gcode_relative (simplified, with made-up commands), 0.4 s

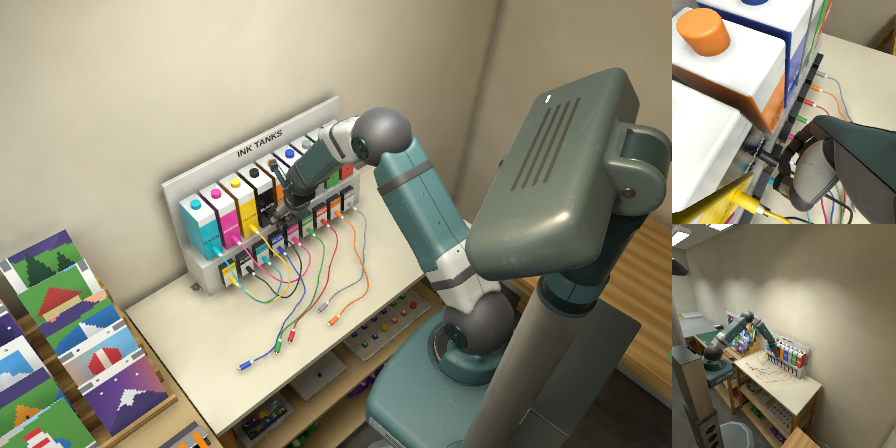R 651 -64 154, 46 52 -72, -8 -78 -62, 0, tips 16 40 105, 20 50 106, 6 45 63. Base. Camera -110 531 1197, 46 -50 -74, -73 -68 1

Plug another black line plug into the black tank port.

G91 G1 X-9.7 Y1.8 Z-3.5
M100 (thumb) 1.0 6.5 -3.6
M100 (index) 1.1 -5.2 -3.6
M100 (middle) 0.0 0.0 1.3
M100 (base) 0.3 0.0 0.0
